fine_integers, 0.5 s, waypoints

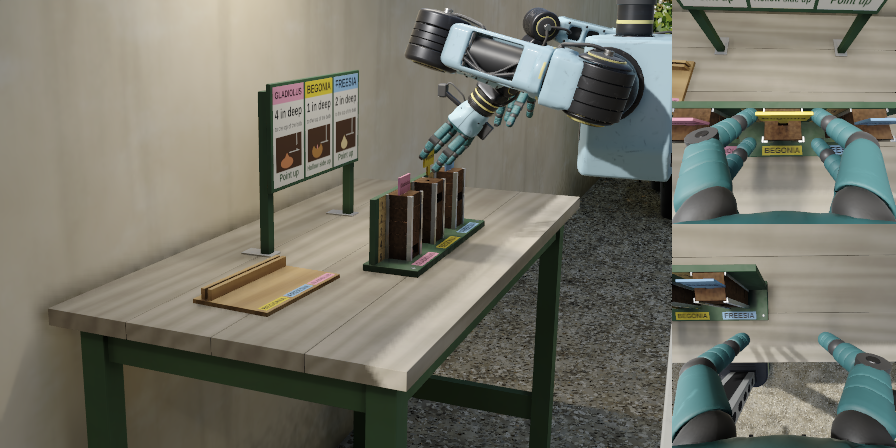R 350 -371 238, 26 0 -97, 0 -100 0, 70, tips 19 -43 131, 19 43 131, -19 92 115, -19 -92 115. L 431 -98 191, 62 -3 -78, -2 -100 2, 53, tips 19 35 132, 19 -35 131, -19 -40 131, -19 40 131. Base. Camera -152 1672 498, 40 -88 -24, -91 -42 0
34981,-37080,23827,-31127,53,-4075,7043,1856,-4330,13099,1857,4334,13085,-1857,9190,11495,-1857,-9222,11515,43087,-9771,19120,29406,-149,10322,5335,1908,3495,13180,1857,-3460,13112,-1857,-4001,13080,-1857,3991,13083,0,0,0

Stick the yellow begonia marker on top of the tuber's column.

34976,-37068,23832,-31138,50,-4081,6990,1886,-4359,13110,1857,4325,13080,-1857,9165,11508,-1857,-9165,11549,43145,-9619,17847,29160,-123,10097,3889,1934,2943,13106,1857,-2380,12945,-1857,-4053,13077,-1857,4022,13083,-2,-10,2
